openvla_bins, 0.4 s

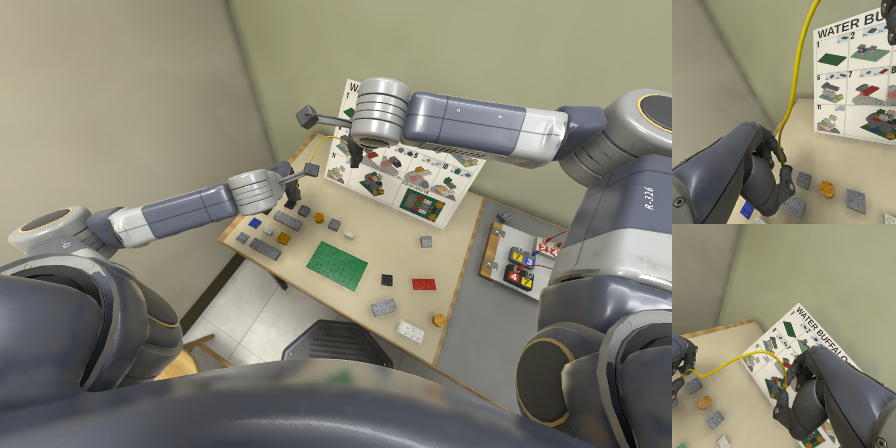R 42 -151 539, -5 45 89, 9 -89 45, 1, tips 17 34 106, 19 55 108, 6 45 63, -10 43 56, -22 42 51. L -104 -92 631, 25 33 91, 26 88 -39, 0, tips 18 -34 106, 19 -55 108, 7 -43 68, -10 -41 60, -21 -41 55. Base. Camera 670, 0 -49 -87

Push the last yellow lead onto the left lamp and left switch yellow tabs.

142 131 129 129 125 133 0 128 128 128 128 128 128 128 128 128 128 128 128 128 128 128 144 126 127 128 134 133 0 128 128 128 128 128 128 128 128 126 128 128 127 128 128 126 128 128 128
